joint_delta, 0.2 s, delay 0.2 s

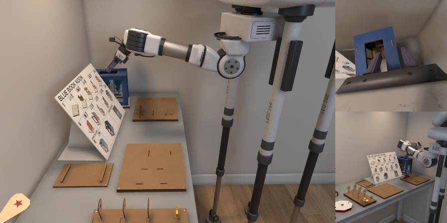R joints 17 103 99 87 119 85 -98, 666 -521 180, 65 -12 -75, -18 -98 0, 54. Torso joints 633. Base. Camera 746 857 588, -26 -86 -45, -96 29 0

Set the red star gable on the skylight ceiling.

R431529454601469479554476 B500500500
